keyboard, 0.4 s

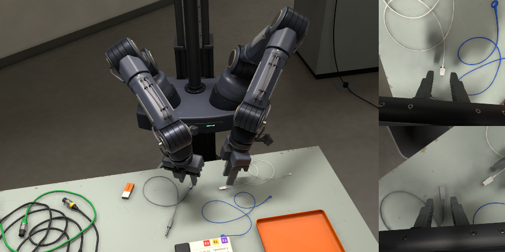R -56 903 895, 9 97 24, 94 0 -35, 30. L 68 901 897, -26 97 -5, 18 0 -98, 30. Camera 1749, -4 61 79, 100 6 0

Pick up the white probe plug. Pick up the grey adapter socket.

R> d3 f24 w5 x9 L> a6 f24 s3 x11
